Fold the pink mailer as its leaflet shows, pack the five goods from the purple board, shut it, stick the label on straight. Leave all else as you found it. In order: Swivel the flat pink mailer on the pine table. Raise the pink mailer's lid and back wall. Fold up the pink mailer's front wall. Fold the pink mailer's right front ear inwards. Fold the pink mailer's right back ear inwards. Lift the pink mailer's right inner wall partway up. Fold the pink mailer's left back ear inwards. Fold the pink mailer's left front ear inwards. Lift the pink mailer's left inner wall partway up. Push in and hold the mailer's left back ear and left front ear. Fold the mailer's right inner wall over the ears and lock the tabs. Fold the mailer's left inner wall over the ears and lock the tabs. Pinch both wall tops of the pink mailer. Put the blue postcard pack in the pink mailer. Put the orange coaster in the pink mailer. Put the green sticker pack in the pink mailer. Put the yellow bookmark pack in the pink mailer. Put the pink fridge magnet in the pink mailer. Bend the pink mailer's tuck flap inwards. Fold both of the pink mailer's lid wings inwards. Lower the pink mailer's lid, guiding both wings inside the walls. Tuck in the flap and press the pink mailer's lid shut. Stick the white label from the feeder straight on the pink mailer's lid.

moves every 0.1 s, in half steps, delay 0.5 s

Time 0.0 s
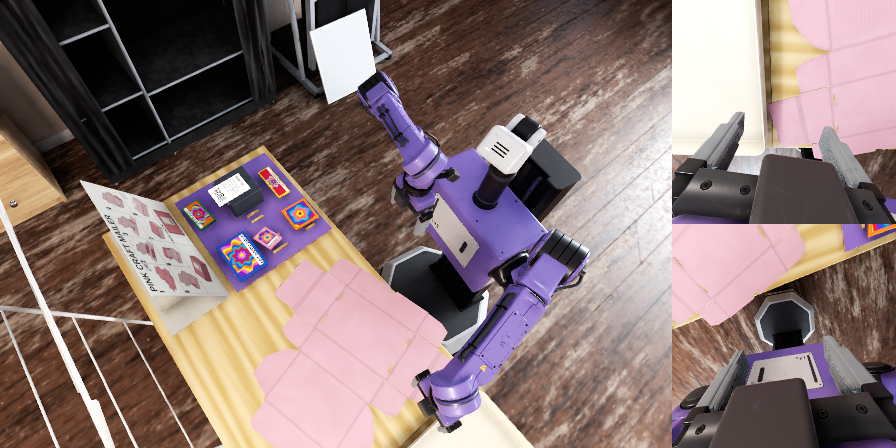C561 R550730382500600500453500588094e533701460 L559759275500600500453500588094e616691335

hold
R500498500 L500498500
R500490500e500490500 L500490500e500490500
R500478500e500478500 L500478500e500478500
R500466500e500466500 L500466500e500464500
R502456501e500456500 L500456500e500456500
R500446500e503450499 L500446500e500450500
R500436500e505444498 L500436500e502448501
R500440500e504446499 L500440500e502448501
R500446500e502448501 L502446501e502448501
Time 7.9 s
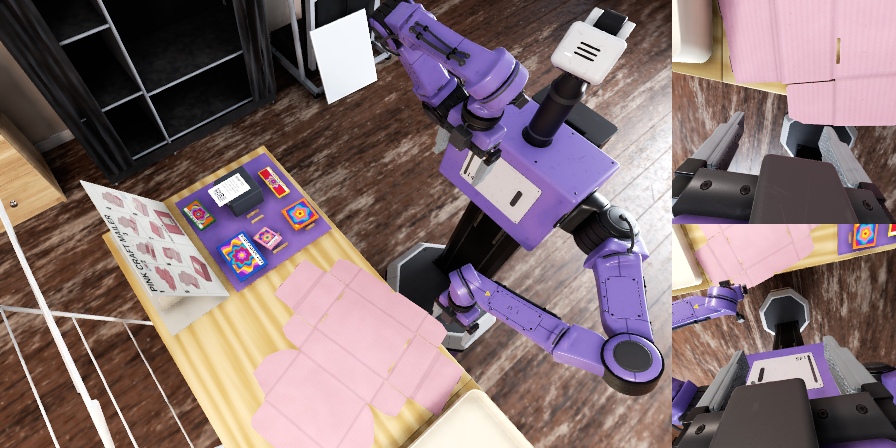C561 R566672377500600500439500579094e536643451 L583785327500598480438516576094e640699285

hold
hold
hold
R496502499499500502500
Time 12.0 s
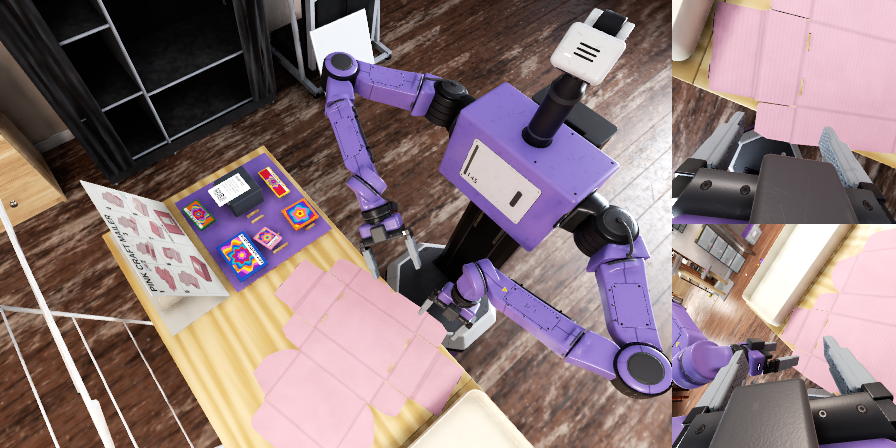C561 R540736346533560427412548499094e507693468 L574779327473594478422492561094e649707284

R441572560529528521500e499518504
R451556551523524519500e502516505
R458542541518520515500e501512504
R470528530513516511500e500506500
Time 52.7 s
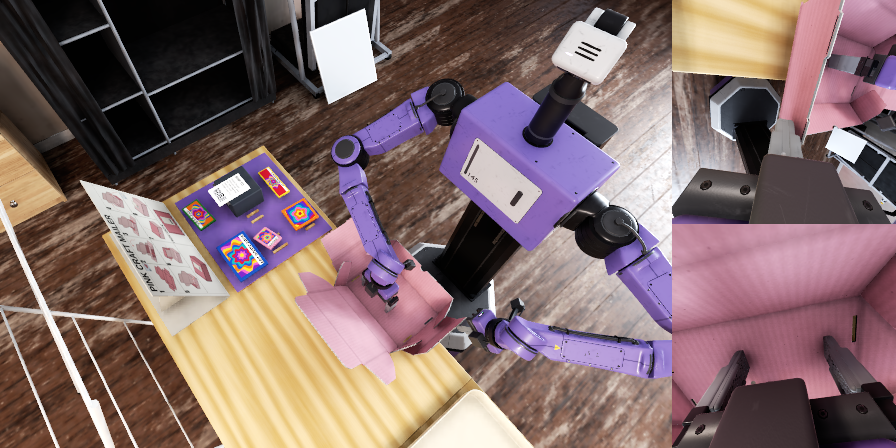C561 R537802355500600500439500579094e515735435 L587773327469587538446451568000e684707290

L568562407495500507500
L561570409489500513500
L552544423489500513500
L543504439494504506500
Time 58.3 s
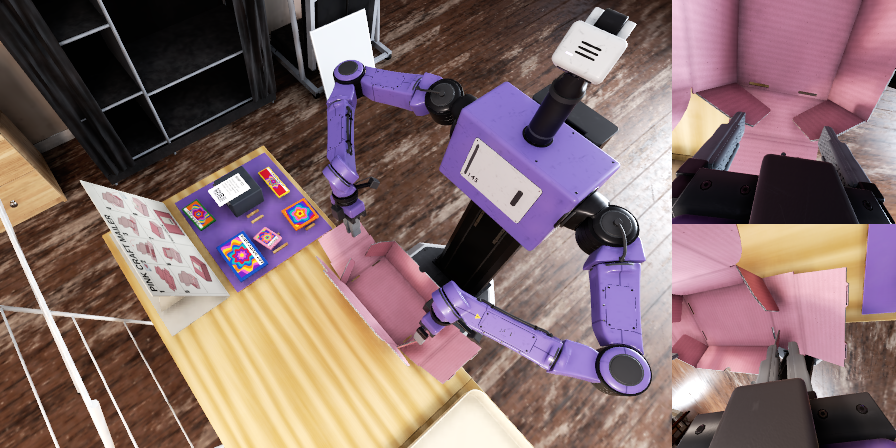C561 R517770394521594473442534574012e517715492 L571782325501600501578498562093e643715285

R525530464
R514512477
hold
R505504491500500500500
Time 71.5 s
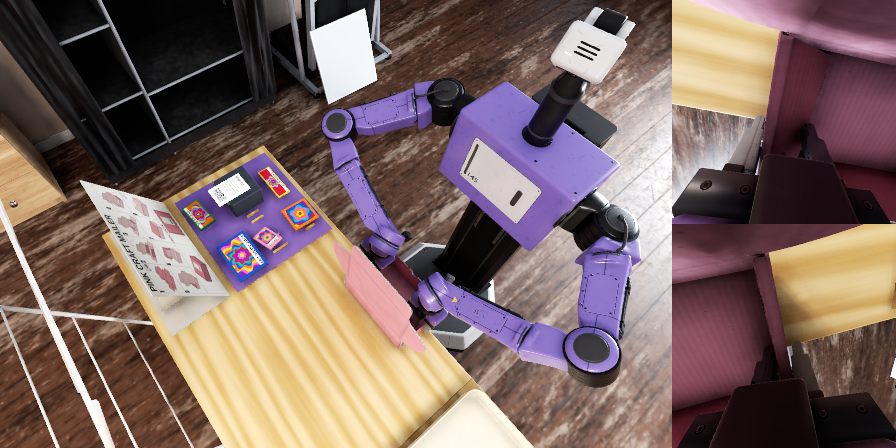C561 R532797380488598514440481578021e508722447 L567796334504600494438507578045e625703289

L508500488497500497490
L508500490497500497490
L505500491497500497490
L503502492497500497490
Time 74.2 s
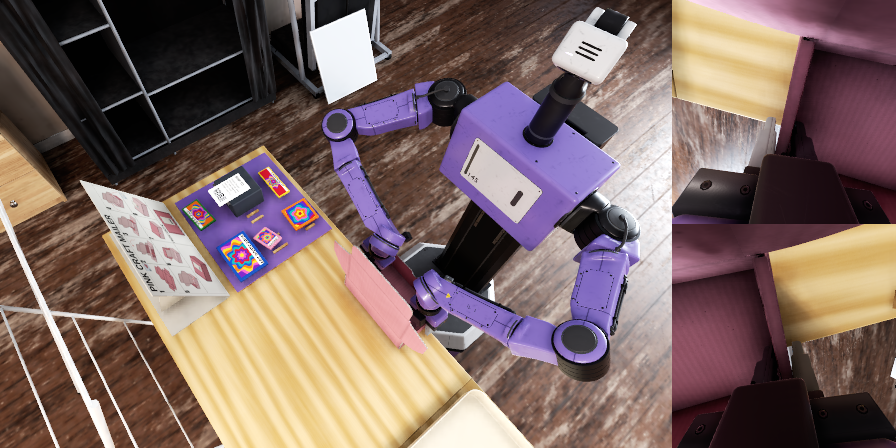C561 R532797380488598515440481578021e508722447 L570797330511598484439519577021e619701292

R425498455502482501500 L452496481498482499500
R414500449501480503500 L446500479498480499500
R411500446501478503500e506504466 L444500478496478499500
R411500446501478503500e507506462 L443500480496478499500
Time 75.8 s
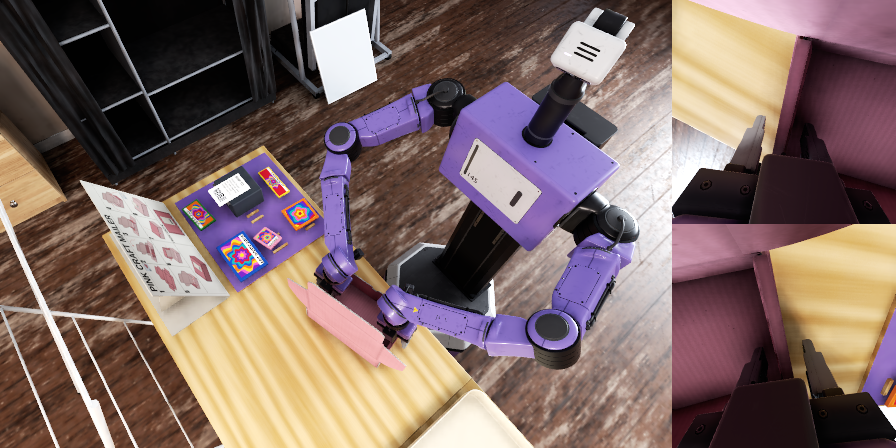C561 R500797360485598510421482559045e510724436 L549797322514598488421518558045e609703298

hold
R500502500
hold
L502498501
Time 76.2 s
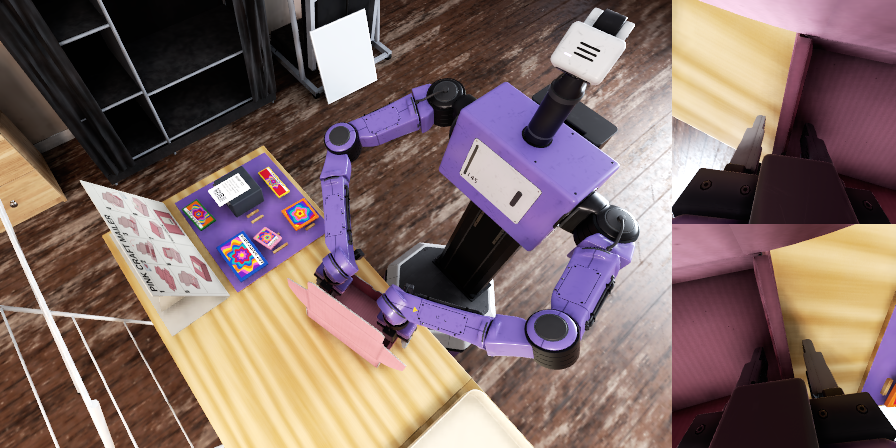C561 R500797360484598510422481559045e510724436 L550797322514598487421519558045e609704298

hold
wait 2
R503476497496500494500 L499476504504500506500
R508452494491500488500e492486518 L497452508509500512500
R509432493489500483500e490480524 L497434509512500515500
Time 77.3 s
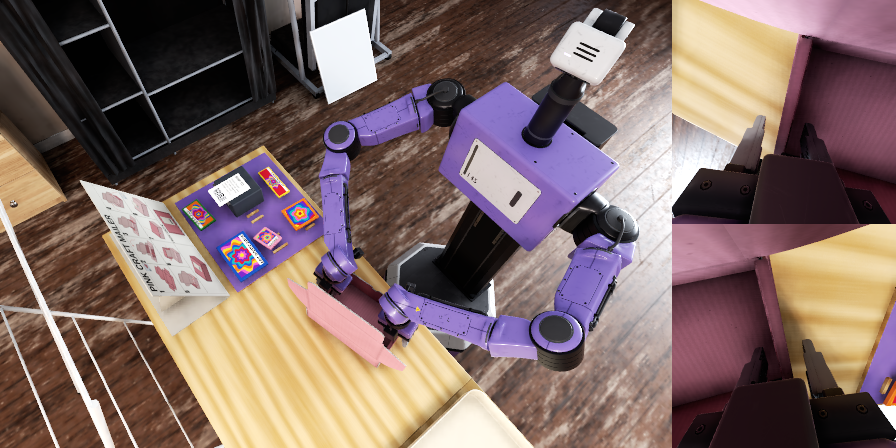C561 R500794359487599508421485560045e510722437 L549794322511599490420515559045e612702296

hold
R500500500501500498460 L498500499500500500460
R500500500501500498460 L498500499500500500460
R500500500500500500460 L500500500500500500469
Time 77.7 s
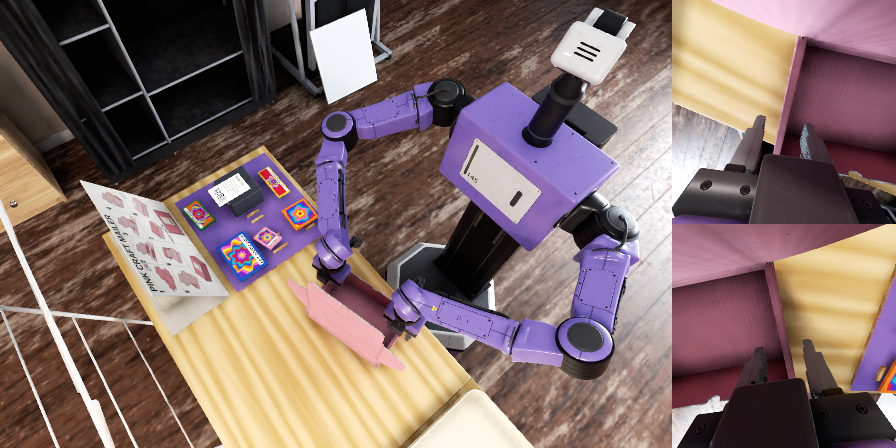C561 R502782359497600501420497560045e508719442 L549782324501600497420503559045e620697292

R500500500500500500487
hold
R500506500 L500506500
R500512500 L500512500
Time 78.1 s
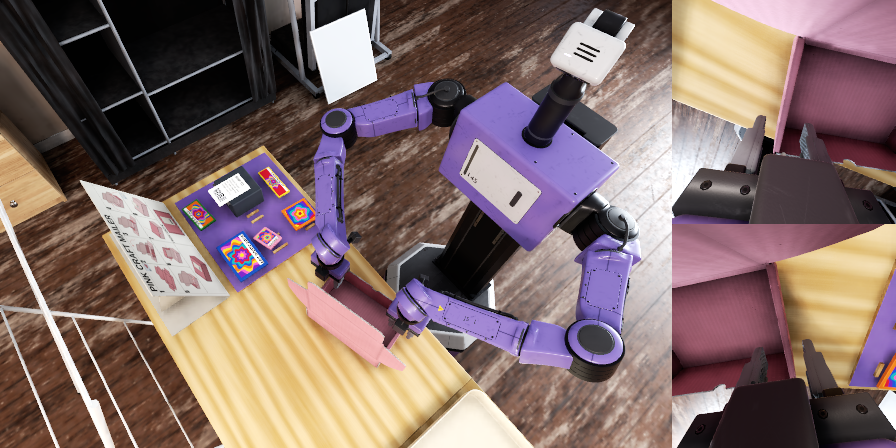C561 R502779359500600500420500560044e507718443 L550779324499600499420500559031e622696291

R502520501 L500520500
R500524500 L500524500
R500524500 L500526500
R500522500 L500522500
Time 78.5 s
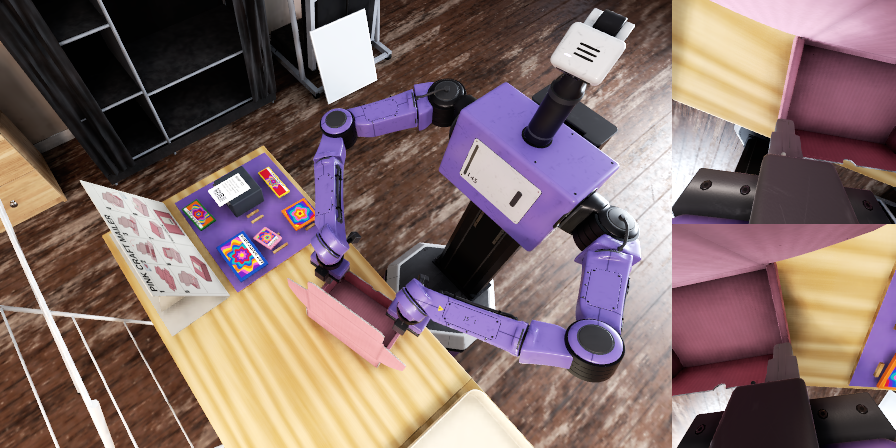C561 R502779359500600500420500560000e507718443 L550779324499600499420500559000e622696291

R500518500 L500516500
hold
hold
hold
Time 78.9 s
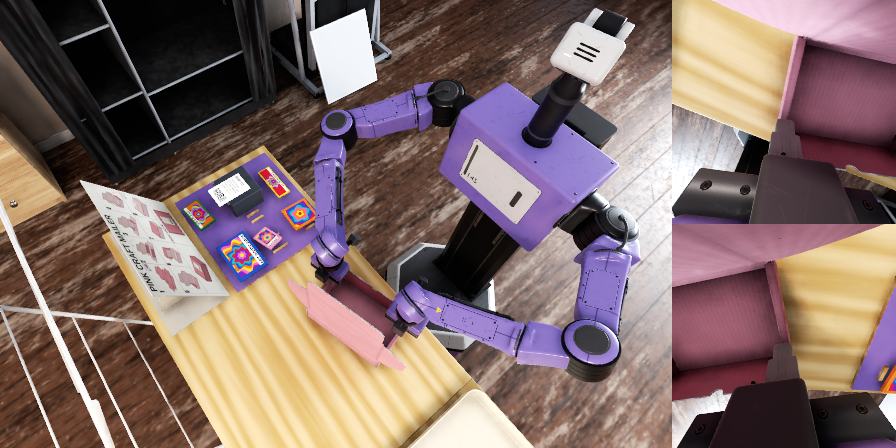C561 R502782359500600500420500560000e507719442 L549782324500600499420500559000e621697291

hold
R504494506497504501500 L504490499497506501500e510498495
R513470511496508505500e495490526 L510466501494514504500e522484491
R533442520491514507500e492476542 L524432504488520511500e541464487
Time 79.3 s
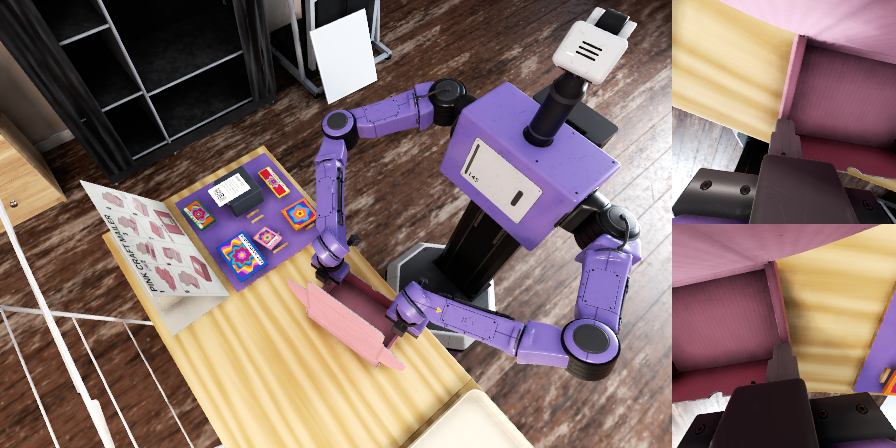C561 R502783359500600499420500560000e508719442 L549783324499600499420500559000e620698291

R555420532490518511500e489466549 L543410511485526514500e555450481
R574420543488522511500e491462556 L562404515484528516500
R583430548490522511500e493464555 L572412519484528516500
R587442549490522511500e495468549 L561434513487522512500
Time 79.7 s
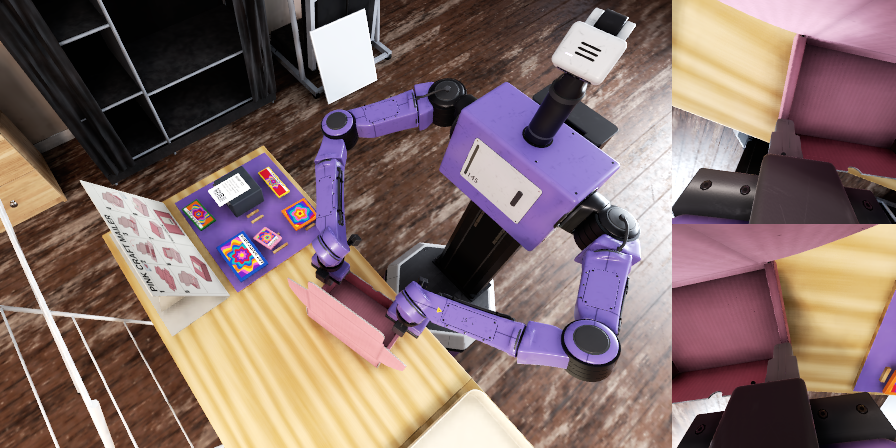C561 R502783359500600499421500561000e507719442 L550782324499600499421500561000e621698291

R587450549490522511500 L547458510491516507500
R572462542491518507500 L526480505495510502500
R553474531494512504500
R529486519
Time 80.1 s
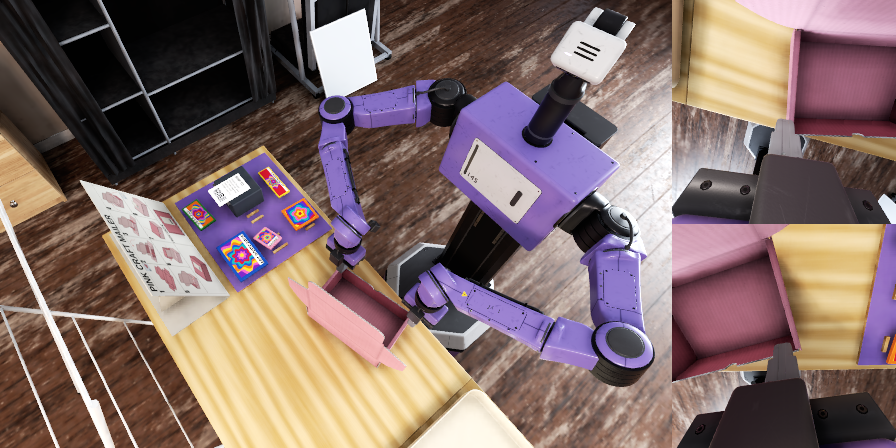C561 R512770365492599492428500569000e506714451 L558767326489599491431499572000e630691288

R512494508500504500500
hold
hold
hold
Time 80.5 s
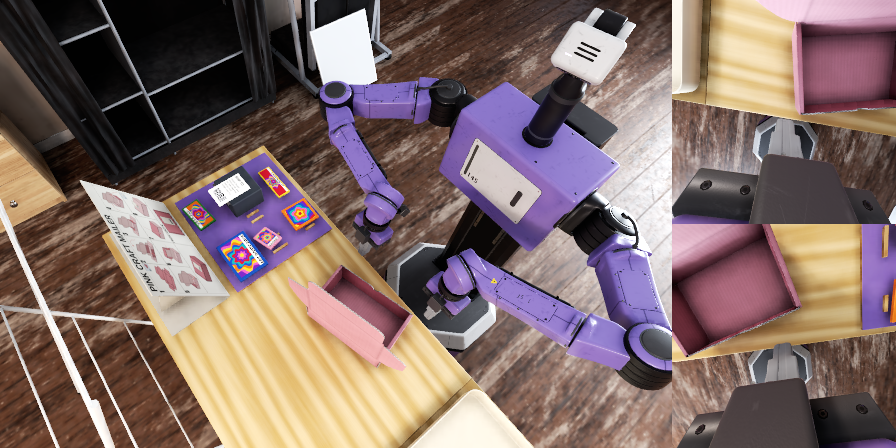C561 R526761373485598487437500578000e505708459 L565760328483598487439500579000e640687286

hold
hold
R502500501
hold
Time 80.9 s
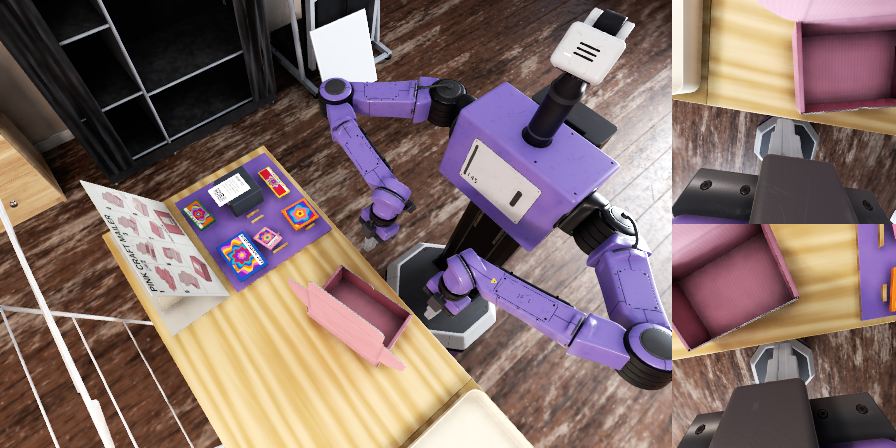C561 R528760375484598487439501579000e505706460 L565760328483598487439500579000e640686286

R502498501
hold
hold
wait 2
B500500496
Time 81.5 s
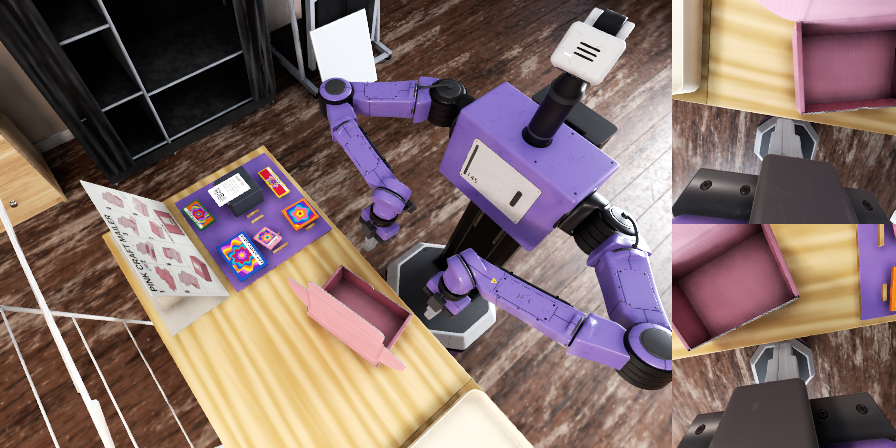C561 R528760375484598487439501579000e505706460 L565760328483598487439500579000e640686286

B500500489
B500500480
B500500471
B500500463
R499500502 L499498502 B500500456
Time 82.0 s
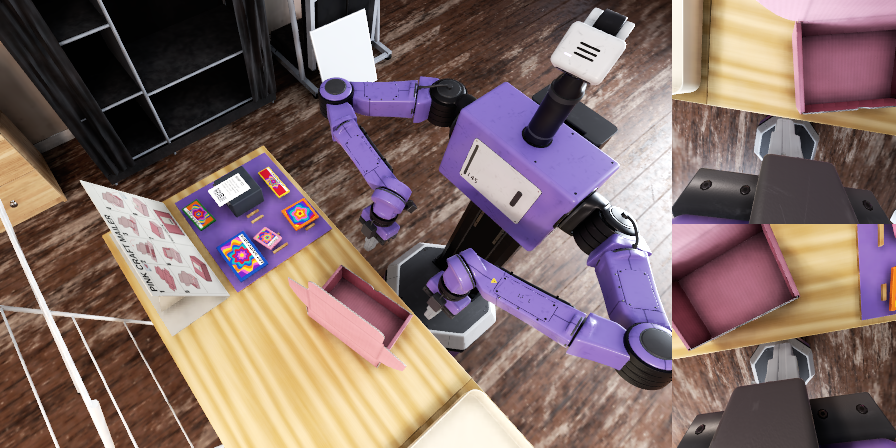C561 R528760375484598487439501579000e505706460 L565760328483598487439500579000e640686286

B500500449
R501500503 L499500502 B500500442
L499500502 B499500436
R499500504 B499500430
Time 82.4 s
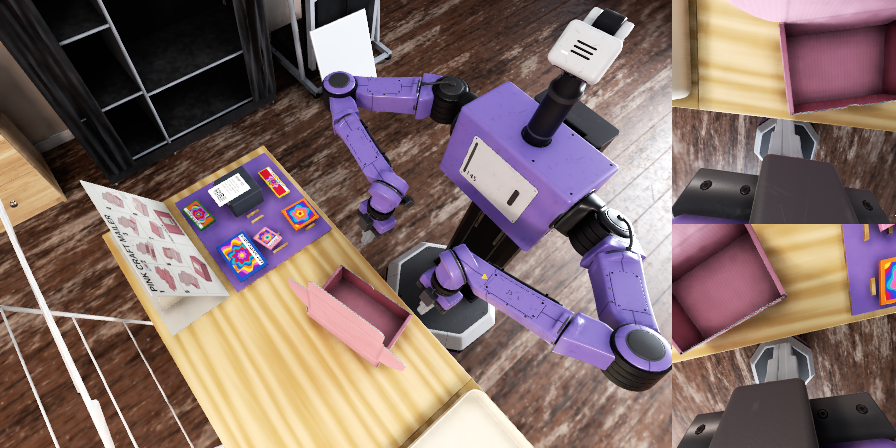C561 R526760381483598488444501583000e507706466 L560760332482598488444500583000e634686286

B499500425
B500500421
L499500502 B499500418
B499500415
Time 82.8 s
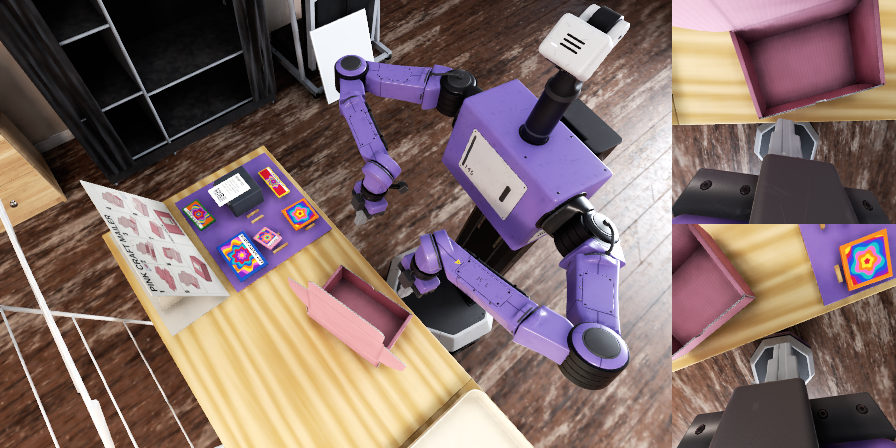C561 R522760397482598491457501590000e516706482 L548760343481598491457500590000e615686287

B499500413
B500500412
B499500412
B499500413
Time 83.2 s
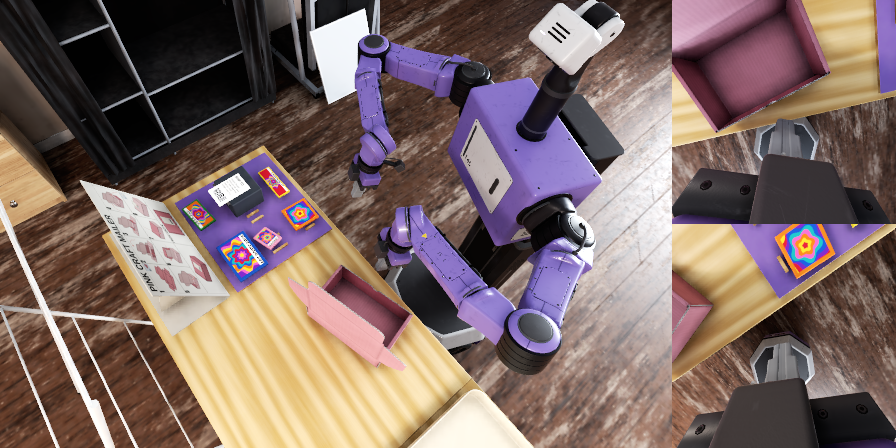C561 R520760421480598495478501597000e532706505 L534760363479598495477500597000e588686292

B499500414
B500500416
B499499419
B499499423
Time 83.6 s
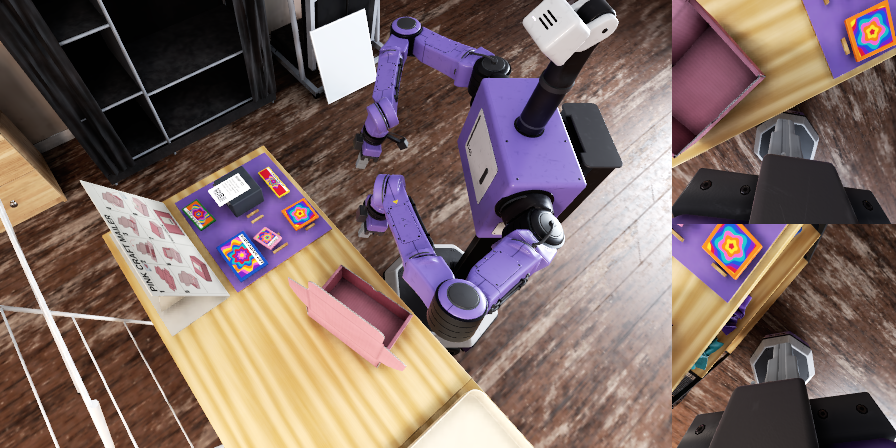C561 R525760448479598500502501600000e557706526 L524760388479598500502500600000e559686306

B499499427
B499499432
R501500498 B499499439
B499499446
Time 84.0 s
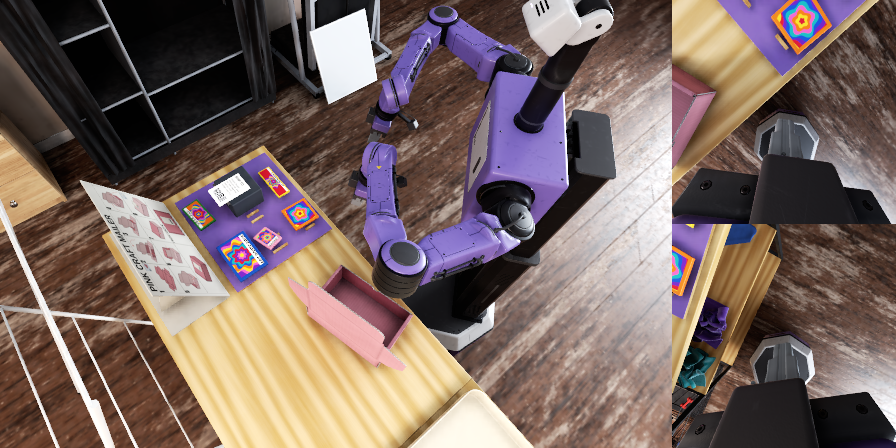C561 R536760472480598505527501596000e587706540 L520760414479598505526500596000e534686327

B500499452
L499500497 B500499460
B500499468
R498500499 B499499477
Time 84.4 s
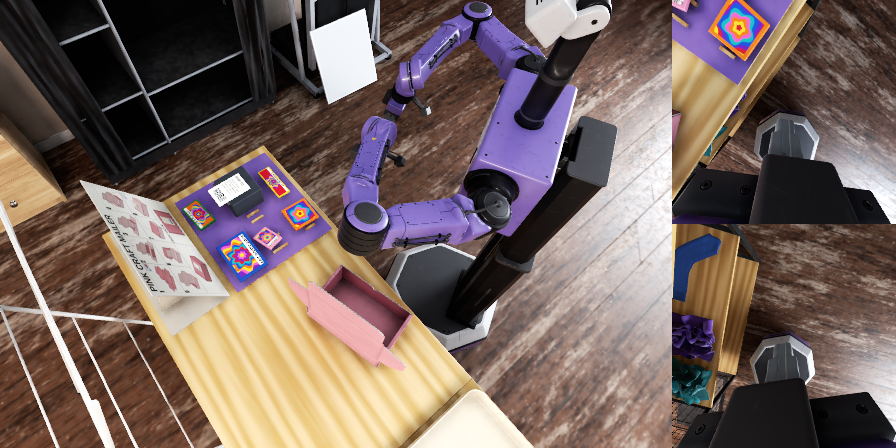C561 R550760490481598509546501589000e614706546 L523760436481598509546500589000e518686349

B499499484
L499500496 B499499492
R499500497 B505499497
B518499500
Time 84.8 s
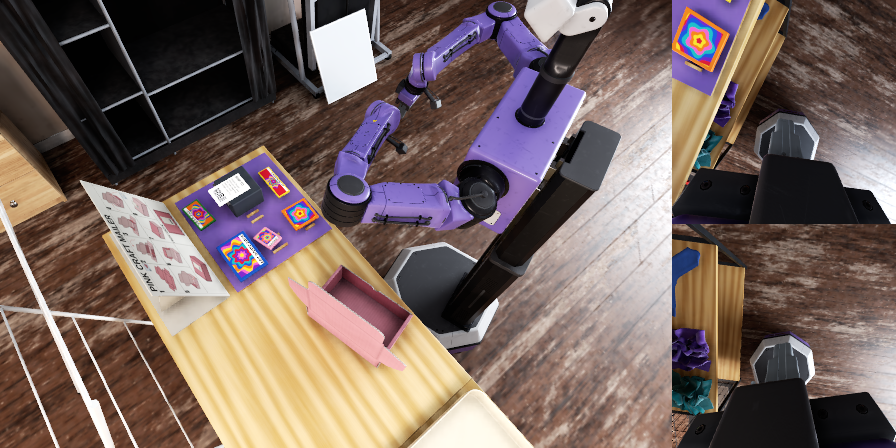C561 R560760499483598511557501582000e633706547 L526760450482598512557500582000e510686365

B533499504
B546500511
B555501513
B561501512
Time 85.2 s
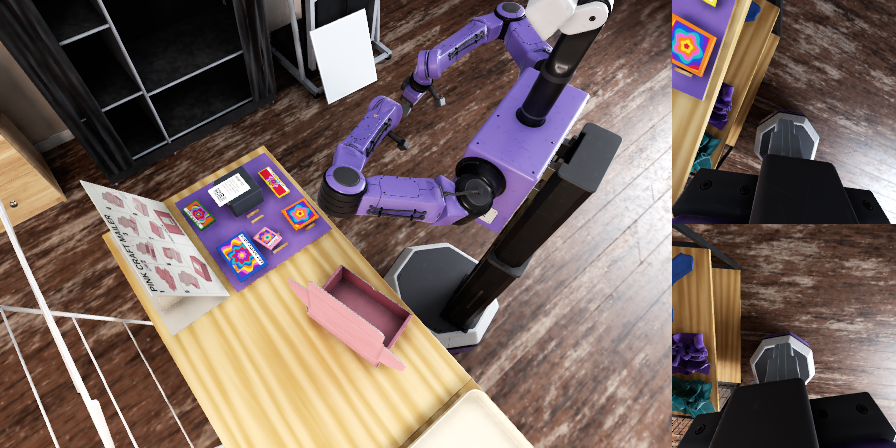C561 R563760502483598512560501580000e639706547 L528760454483598513560500580000e507686371

B562502510
B558502509
B550502507
R503498499 L503498499 B539502504
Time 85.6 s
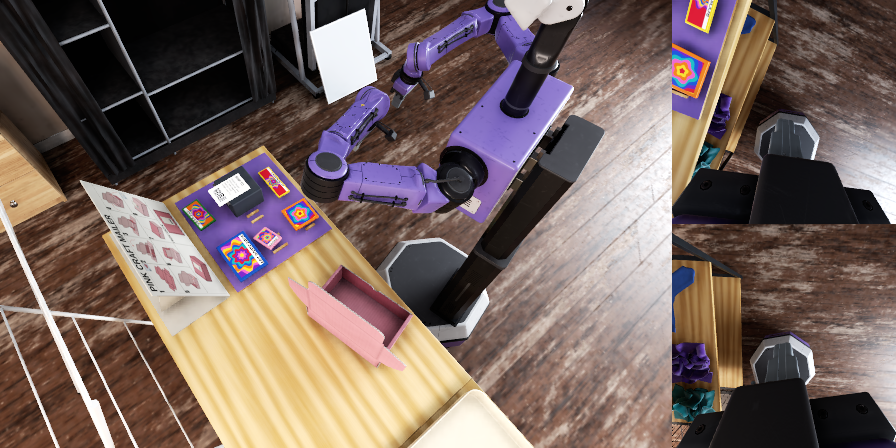C561 R554760512483598512562501579000e632706553 L517760464483598513562500579000e497686380

B525502504
hold
hold
hold
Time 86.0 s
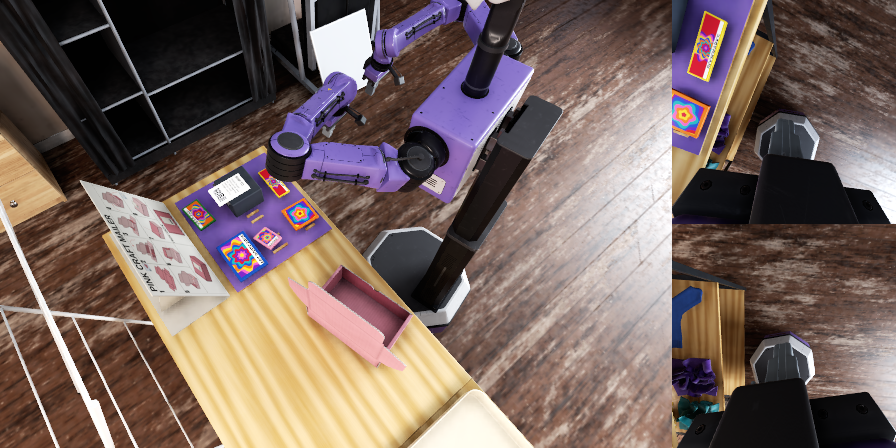C561 R533760526483598512561501579000e611706569 L496760478483598513561500580000e478686394

hold
hold
hold
hold
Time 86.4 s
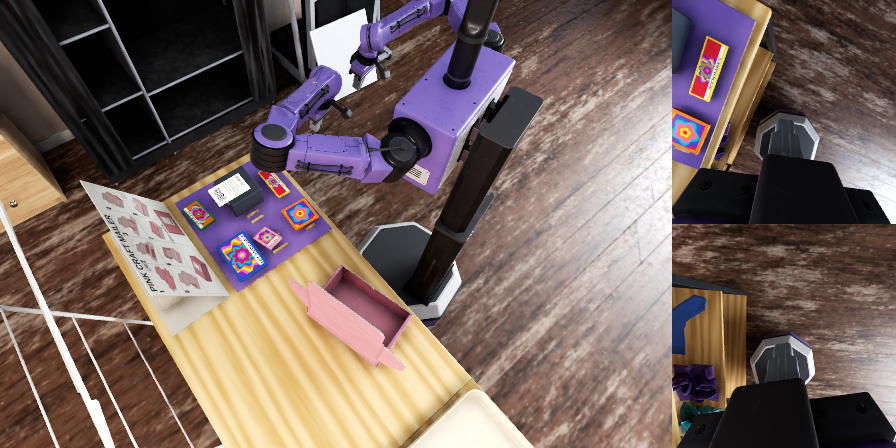C561 R524760531483598512560501580000e600706576 L489760483483598512560500580000e470686399

hold
hold
hold
hold
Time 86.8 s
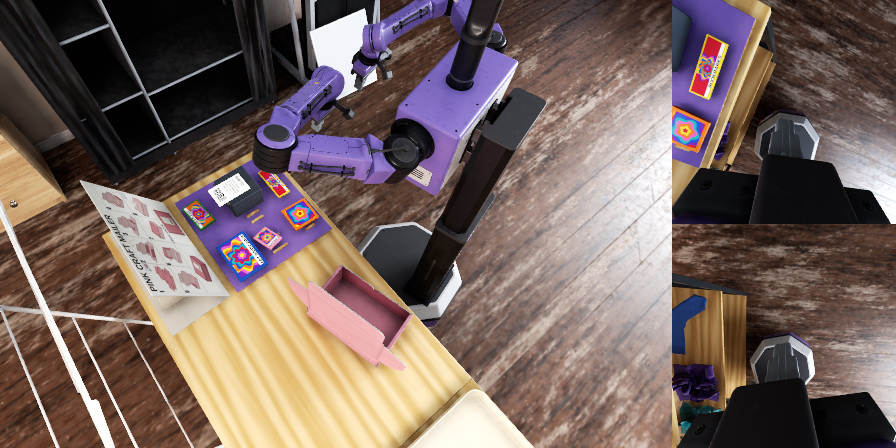C561 R525760531483598512560501580000e601706576 L490760483483598513560500580000e470686399

B500500501
B500500506
B500500515
B500500526
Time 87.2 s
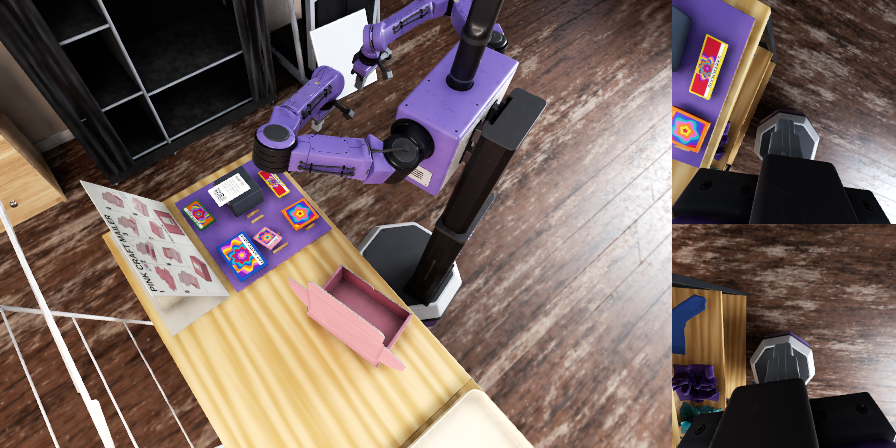C561 R526760531483598512560501580000e601706576 L490760483483598513560500580000e470686400

L499500497 B500500535
R497500497 B500500544
L499500497 B500500552
B500500560
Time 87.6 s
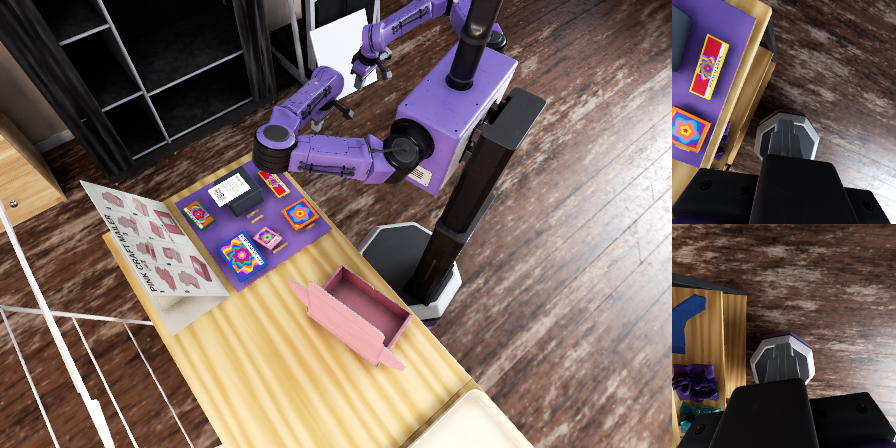C561 R525760530483598512559501580000e601706576 L489760482483598512559500581000e470686399

B500500566
L501500498 B500500572
B499500577
B499500582
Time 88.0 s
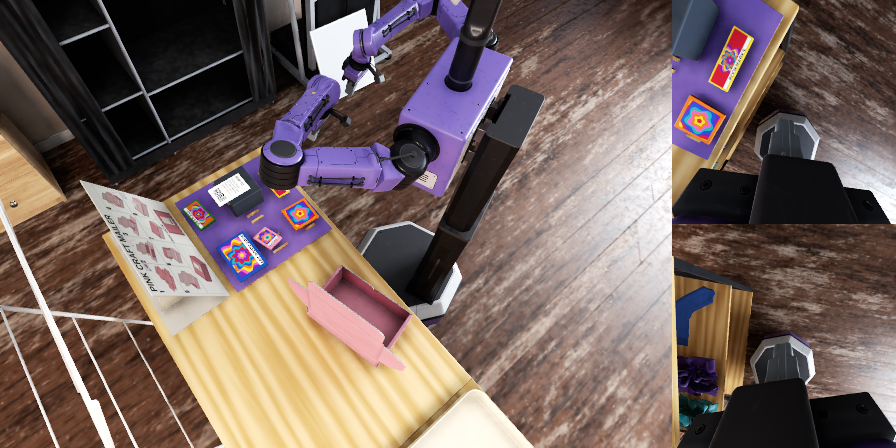C561 R516760523482598510551501586000e588706576 L486760471482598510550500586000e475686388

R501498498 L501498498 B499500585
B500500586
B500500586
B500500586
